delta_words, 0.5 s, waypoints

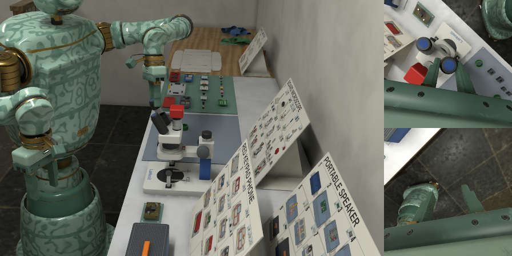R -336 589 844, 0 100 0, -45 0 -89, 53. L -105 548 1290, 4 97 -23, -39 23 89, 31. Base. Camera 826, 1 44 90, 100 -3 0

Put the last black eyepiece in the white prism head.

R right 0 tipaway 1 open 1 L right 2 down 3 near 1 tipaway 0 close 31 B500500500
